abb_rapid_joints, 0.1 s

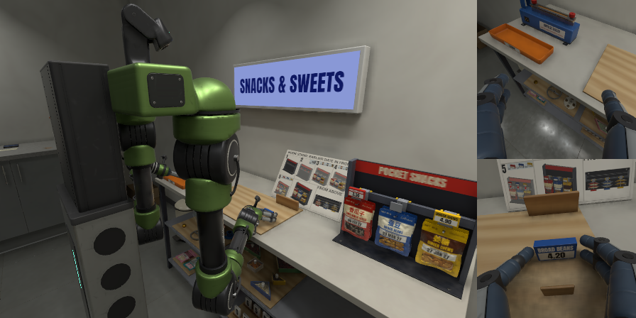R joints -31 -4 105 22 -28 81, 593 32 30, 94 0 -34, 0 -100 0, 65, tips 0 -41 145, 12 41 147, -12 41 147. L joints 75 -9 142 71 -108 64, 340 500 160, 71 41 -58, 50 -87 0, 126, tips 0 75 145, 12 -74 147, -12 -74 147. Torso joints 517. Base. Camera -209 -641 591, 65 71 -26, 74 -67 -1
T_ROB_R: MoveAbsJ [-31.2,-4.4,104.8,21.9,-27.6,80.6], vmax, fine, tool0;
T_ROB_R: g_MoveTo 65.1;
T_ROB_R: Set_thumb [0.0,-41.1,145.3];
T_ROB_R: Set_index [11.5,40.9,146.8];
T_ROB_R: Set_middle [-11.5,41.3,146.9];
T_ROB_L: MoveAbsJ [75.3,-8.7,141.8,70.9,-108.2,63.9], vmax, fine, tool0;
T_ROB_L: g_MoveTo 126.1;
T_ROB_L: Set_thumb [0.0,75.2,145.4];
T_ROB_L: Set_index [11.5,-74.1,146.5];
T_ROB_L: Set_middle [-11.5,-74.1,146.5];
Set_torso [517.2];
Set_base [0.0,0.0,0.0];

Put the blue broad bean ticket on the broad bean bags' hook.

T_ROB_R: MoveAbsJ [-31.1,-4.3,104.7,22.1,-27.6,80.5], vmax, fine, tool0;
T_ROB_R: g_MoveTo 55.9;
T_ROB_R: Set_thumb [0.0,-36.1,145.3];
T_ROB_R: Set_index [11.5,35.8,146.8];
T_ROB_R: Set_middle [-11.5,36.2,146.9];
Set_base [0.0,-0.1,0.0];
